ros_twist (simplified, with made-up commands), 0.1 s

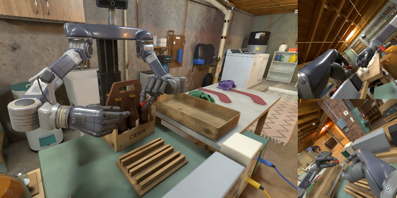R 650 -211 262, -23 95 -19, 97 24 4, 20, tips 15 22 124, 16 71 125, 6 43 74, -10 40 66, -22 39 59. L 659 -133 282, 40 -76 -50, -11 51 -86, 2, tips 15 -35 124, 16 -60 125, 6 -45 63, -10 -42 56, -22 -42 51. Base. Camera 1034 -359 463, -78 51 -36, 53 85 3

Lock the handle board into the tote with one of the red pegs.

right_twist: {linear: {x: 0.056, y: 0.125, z: 0.010}, angular: {x: 0.29, y: 0.17, z: -0.27}}
right_gripper: {position: 0.020}
right_thumb: {thumb_x: 0.000, thumb_y: 0.000, thumb_z: 0.000}
right_index: {index_x: 0.000, index_y: 0.000, index_z: 0.000}
right_middle: {middle_x: 0.000, middle_y: 0.000, middle_z: 0.000}
right_ring: {ring_x: 0.000, ring_y: 0.000, ring_z: 0.000}
right_little: {little_x: 0.000, little_y: 0.000, little_z: 0.000}
left_twist: {linear: {x: 0.000, y: 0.000, z: 0.000}, angular: {x: 0.00, y: 0.00, z: 0.00}}
left_gripper: {position: 0.000}
left_thumb: {thumb_x: 0.000, thumb_y: 0.000, thumb_z: 0.000}
left_index: {index_x: 0.000, index_y: 0.000, index_z: 0.000}
left_middle: {middle_x: 0.000, middle_y: 0.000, middle_z: 0.000}
left_ring: {ring_x: 0.000, ring_y: 0.000, ring_z: 0.000}
left_little: {little_x: 0.000, little_y: 0.000, little_z: 0.000}
cmd_vel: {linear: {x: 0.000, y: 0.000}, angular: {z: 0.00}}
